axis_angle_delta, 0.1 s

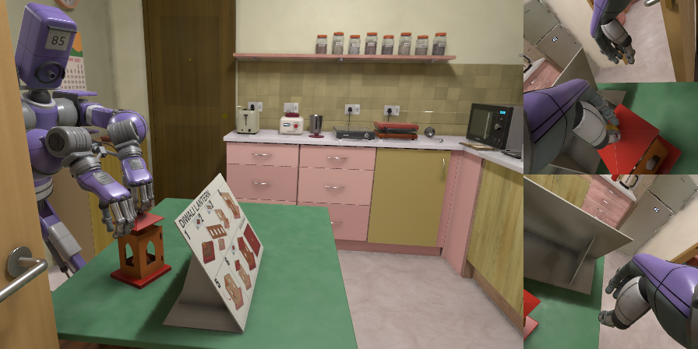R 710 -324 978, 2 0 -100, 100 -7 2, 30, tips 15 24 124, 21 69 125, 4 69 125, -13 70 122. L 640 -179 966, 0 0 -100, -86 51 0, 7, tips 15 -34 124, 21 -55 126, 4 -58 125, -12 -51 122. Base. Camera 1266 -892 1303, -33 91 -25, 94 35 2

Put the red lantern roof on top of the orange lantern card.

right position: 0.0 0.0 0.0; gripper: 3.0; thumb: 0.0 0.0 0.0; index: 0.0 -0.1 0.0; middle: 0.0 0.0 0.0; ring: 0.0 0.0 0.0
left position: -0.1 0.1 -0.2; rotation: -0.99 0.11 0.00 1.0; gripper: 0.0; thumb: 0.1 -1.0 -0.3; index: -0.1 0.8 -0.3; middle: 0.0 0.3 -0.1; ring: 0.0 0.0 0.0
base: 0.0 0.0 0.0
